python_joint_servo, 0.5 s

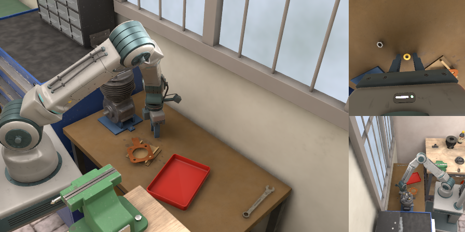R joints 23 52 39 112 -56 37 68, 525 59 12, 0 0 -100, -26 -97 0, 33. Torso joints 502. Base. Camera -38 -881 943, 45 65 -61, 83 -56 2
arm.servo_j([0.407, 0.912, 0.682, 1.953, -0.971, 0.645, 1.179])
arm.gripper.move(0.033)
torso.move(0.502)
base.move(0.000, 0.000, 0.000)

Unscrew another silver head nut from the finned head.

arm.servo_j([0.494, 0.795, 0.801, 1.967, -0.837, 0.745, 1.075])
